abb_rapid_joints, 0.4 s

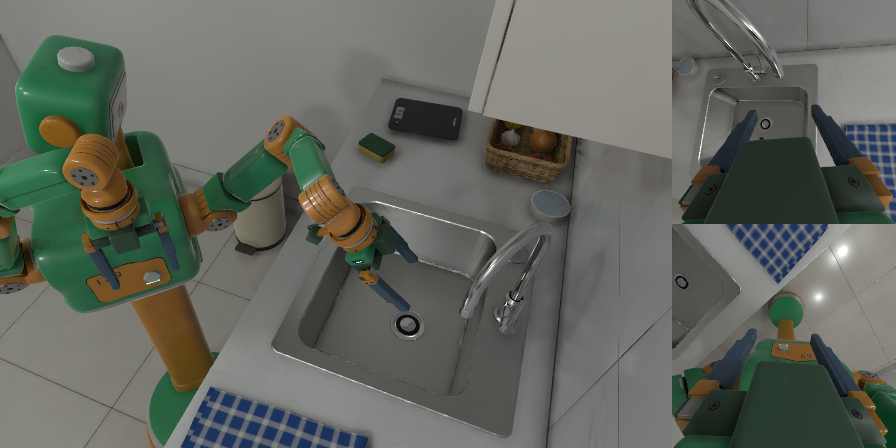R joints 162 -11 -108 53 -15 111 -114, 224 44 1188, 0 0 -100, 0 -100 0, 80. L joints -11 135 23 82 -81 89 -122, 380 432 1151, 27 53 -80, 79 -60 -13, 80. Torso joints 769. Camera 754 131 1820, -60 27 -75, 40 92 1
T_ROB_R: MoveAbsJ [161.5,-10.5,-108.0,52.7,-15.4,110.7,-114.0], vmax, fine, tool0;
T_ROB_R: g_MoveTo 80.0;
T_ROB_L: MoveAbsJ [-11.1,135.3,23.4,82.3,-81.5,89.3,-122.0], vmax, fine, tool0;
T_ROB_L: g_MoveTo 80.0;
Set_torso [769.1];

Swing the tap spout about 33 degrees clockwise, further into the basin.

T_ROB_R: MoveAbsJ [161.5,-10.5,-108.0,52.8,-15.3,110.7,-113.9], vmax, fine, tool0;
T_ROB_L: MoveAbsJ [-25.4,135.6,19.4,73.4,-92.6,76.8,-107.3], vmax, fine, tool0;
